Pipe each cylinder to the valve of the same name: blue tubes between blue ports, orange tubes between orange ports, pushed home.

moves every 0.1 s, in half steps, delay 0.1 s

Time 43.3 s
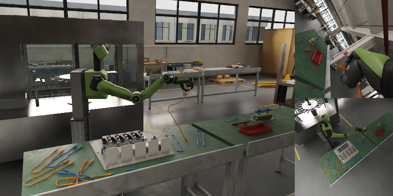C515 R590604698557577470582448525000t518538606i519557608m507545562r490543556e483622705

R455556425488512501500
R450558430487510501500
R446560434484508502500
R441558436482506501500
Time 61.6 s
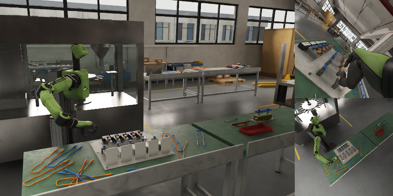C515 R414658600537592513580461546009t517530606i518564608m507544574r490540566e337592630

R443502475524514524500
R443506477523516523500
R444510477521518522500
R448516479521522522500
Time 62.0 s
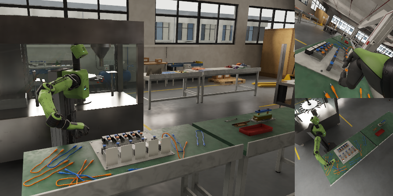C515 R401659596524594526590469530009t517530606i518564608m507544574r490540566e338592630

R451524482519524522500
R454532486518526519500
R456540487516528518500
R457546488512530516500
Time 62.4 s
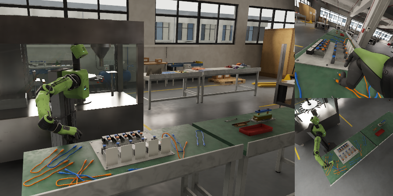C515 R391663593516592535597479511009t517530606i518564608m507544574r490540566e336594630

R459552488511532514500
R463556490510532513500
R464560493508532512500
R466562493508534512500
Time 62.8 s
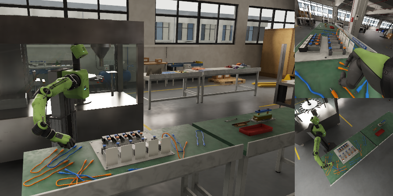C515 R382675590515590540598490486009t517530606i518564608m507544574r490540566e331599631

R467560496506534511500
R469556495504530511500
R473548497503528508500
R479536497502520505500
